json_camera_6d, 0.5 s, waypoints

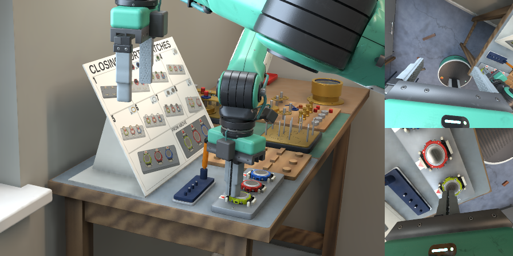R 82 124 1288, -4 95 30, 77 23 -60, 3. L -87 -68 981, -4 95 30, 19 -29 94, 110. Base. Camera 545, 4 -95 -30
{"right": {"position": [0.082, 0.124, 1.288], "rotation": [0.642, -0.206, 0.738, 0.765, 0.227, -0.602], "gripper": 0.003}, "left": {"position": [-0.087, -0.068, 0.981], "rotation": [-0.981, -0.094, 0.167, 0.188, -0.290, 0.938], "gripper": 0.110}, "base": [0.000, 0.000, 0.000]}

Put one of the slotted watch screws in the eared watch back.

{"right": {"position": [0.082, 0.125, 1.288], "rotation": [0.642, -0.207, 0.738, 0.765, 0.226, -0.603], "gripper": 0.010}, "left": {"position": [-0.087, -0.068, 0.981], "rotation": [-0.981, -0.093, 0.168, 0.188, -0.290, 0.939], "gripper": 0.110}, "base": [0.000, 0.000, 0.000]}
